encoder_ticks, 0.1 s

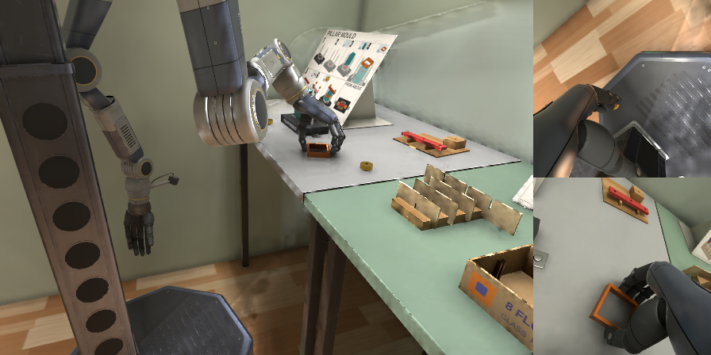R joints 39 12 -81 93 -25 -88 79, 429 -114 816, 0 -1 -100, 80 -60 1, 50, tips 16 16 124, 21 81 125, 4 81 125, -13 80 122, -28 80 109. L joints 12 -21 5 39 16 -29 53, 42 153 495, -16 -71 -69, 2 -70 72, 96, tips 15 12 123, 21 -106 124, 4 -106 125, -13 -107 122, -28 -104 102. Torso joints 652. Base. Camera -111 -699 1109, 50 75 -43, 84 -55 1
2490,2187,1121,3107,1767,1043,2950,50,16,16,124,21,81,125,4,81,125,-13,80,122,-28,80,109,2184,1807,2103,2493,2229,1718,2657,96,15,12,123,21,-106,124,4,-106,125,-13,-107,122,-28,-104,102,652,0,0,2048

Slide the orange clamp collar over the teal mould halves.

2490,2187,1121,3107,1767,1043,2950,35,17,44,118,21,64,123,4,71,124,-13,76,121,-28,77,109,2184,1808,2103,2493,2229,1718,2657,96,15,12,123,21,-106,124,4,-106,125,-13,-107,122,-28,-104,102,652,0,0,2048
